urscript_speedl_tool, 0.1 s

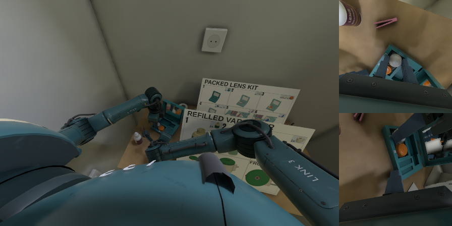R -22 555 301, 14 71 69, 47 -66 59, 0. L -73 541 391, -1 100 0, 18 0 98, 33. Base. Head 17 49. Camera 578, 0 75 66, 100 0 0

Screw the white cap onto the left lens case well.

speedl(in_tool([0.000, 0.000, 0.000, 0.00, 0.00, 0.00]), a=5) # right
rq_move(255) # right
speedl(in_tool([0.000, 0.000, 0.000, 0.00, 0.00, 0.00]), a=5) # left
rq_move(202) # left
set_base([0.000, 0.000, 0.00])
set_head([0.00, 0.00])
